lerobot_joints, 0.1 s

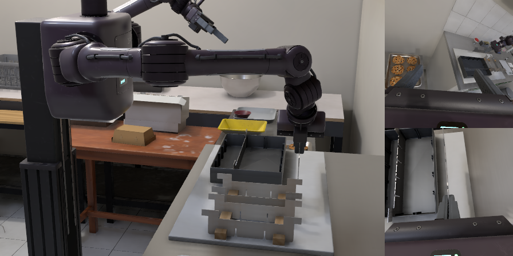R joints 98 34 -100 66 -64 35 -137, 622 -120 116, 3 56 -83, 100 -4 1, 1. L joints 91 130 -63 113 -62 50 -87, 339 481 324, 73 -47 -50, -31 -87 38, 110. Torso joints 747. Base. Camera 561 -1433 554, -15 95 -29, 99 16 0
{"right_j1.pos": 97.8, "right_j2.pos": 33.8, "right_j3.pos": -100.2, "right_j4.pos": 65.9, "right_j5.pos": -64.2, "right_j6.pos": 35.1, "right_j7.pos": -137.2, "right_grip.pos": 1, "left_j1.pos": 91.3, "left_j2.pos": 130.5, "left_j3.pos": -62.7, "left_j4.pos": 112.9, "left_j5.pos": -61.9, "left_j6.pos": 50.1, "left_j7.pos": -86.6, "left_grip.pos": 100, "t1.pos": 746.6, "forward.pos": 0.0, "left.pos": 0.0, "turn_left.pos": 0.0}

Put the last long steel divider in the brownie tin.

{"right_j1.pos": 95.9, "right_j2.pos": 35.9, "right_j3.pos": -95.7, "right_j4.pos": 77.1, "right_j5.pos": -62.5, "right_j6.pos": 28.5, "right_j7.pos": -128.8, "right_grip.pos": 0, "left_j1.pos": 91.3, "left_j2.pos": 130.4, "left_j3.pos": -62.8, "left_j4.pos": 112.9, "left_j5.pos": -61.9, "left_j6.pos": 50.1, "left_j7.pos": -86.6, "left_grip.pos": 100, "t1.pos": 746.7, "forward.pos": 0.0, "left.pos": 0.0, "turn_left.pos": 0.0}
